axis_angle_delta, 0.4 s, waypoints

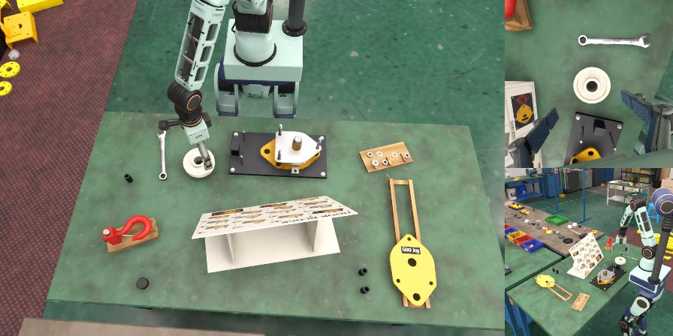R 385 -159 118, 1 -1 -100, -88 -47 -1, 132. Base. Camera 918 64 1096, -44 -5 -90, -6 100 -2

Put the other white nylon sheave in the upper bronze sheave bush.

position: -0.3 -2.0 -5.3; rotation: 0.77 0.51 -0.38 1.0
base: 0.0 0.0 0.0
